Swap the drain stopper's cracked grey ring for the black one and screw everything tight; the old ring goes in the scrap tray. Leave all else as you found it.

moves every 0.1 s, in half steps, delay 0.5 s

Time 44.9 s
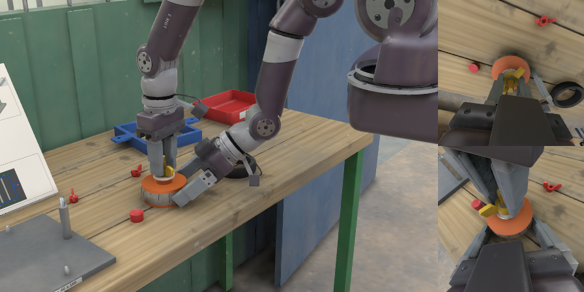C522 R475625488422562493491500600092e547525495 L471615487500600500539500592031e505502461

L503504501503404501529
L503504501503440501500
L503504501502478499500
L500498500500496500500
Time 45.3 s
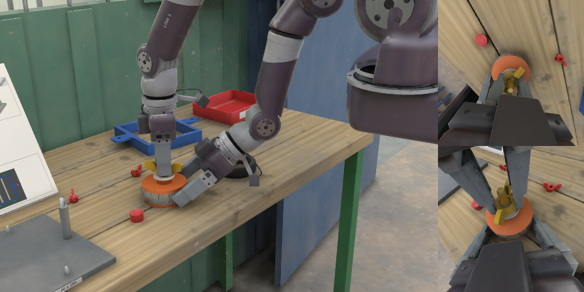C522 R475625488422562493491500600092e547525495 L471615487500600500462500593031e505502461

L502498499500500500512
L502496499
L500494500
L500494500
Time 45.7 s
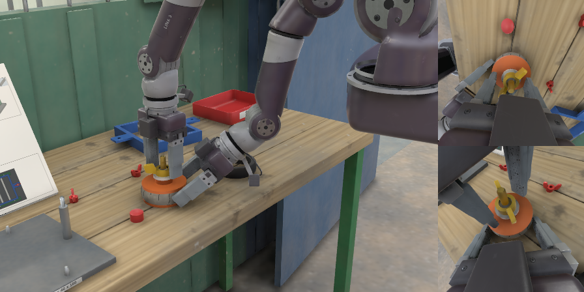C522 R475625488422562493491500600092e547525495 L471615487500600500425500566060e505502461

hold
hold
hold
L495496504
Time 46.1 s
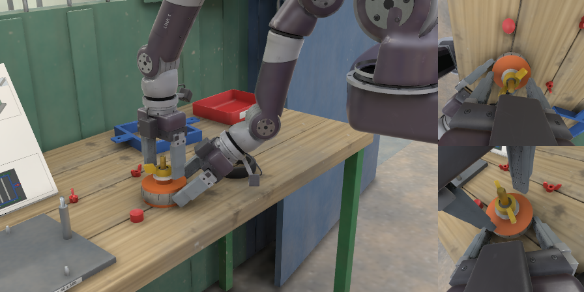C522 R475625488422562493491500600092e547525495 L471615487500600500425500566072e505502461

L491492510
L503494527
L519498544
L515498550
L500498550
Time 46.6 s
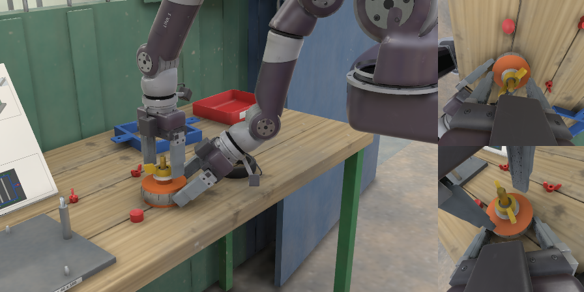C522 R475625488422562493491500600092e547525495 L471614487500600500425500566072e505502461

L483498542
L472498531
L460498517
L451498503501500502500
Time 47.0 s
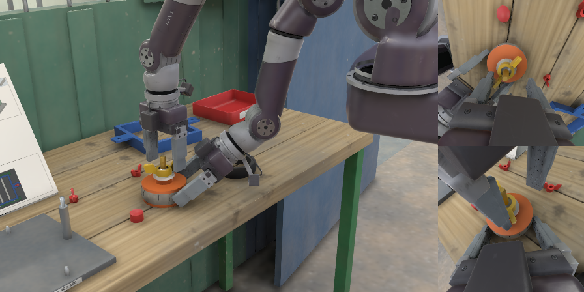C522 R475625488422562493491500600092e547525495 L472614494500600500425500566072e506503464

L451498486
L453498470
L461498460
L474500450
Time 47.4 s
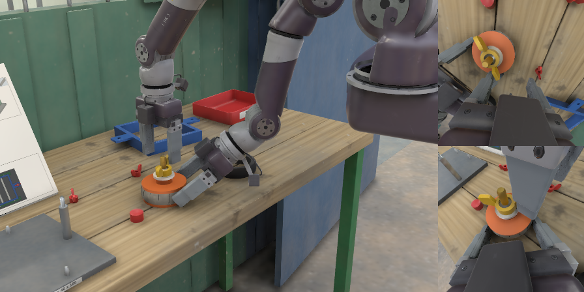C522 R475625488422562493491500600092e547525494 L466613503501600500425501566072e505510468

L488500446
L502498449
L520498459e505476481
L532498469e513476486
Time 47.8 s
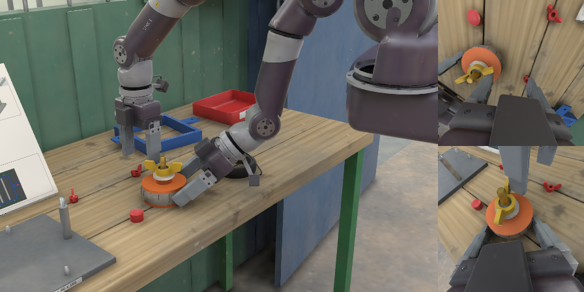C522 R475625488422562493491500600092e547525495 L456613498500600500425500566072e500513464

L544498481
L549498497
L551500513
L549500527
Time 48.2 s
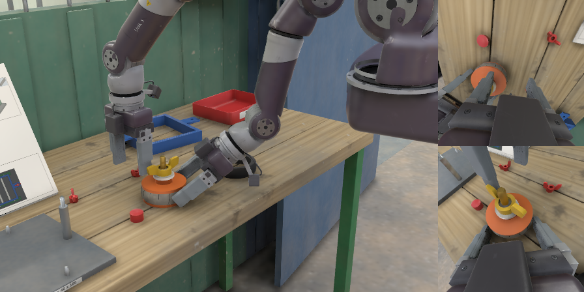C522 R475625488422562493491500600092e547525495 L456613487500600501425499566072e499508459

L541498541
L529498548
L513498551
L500498550
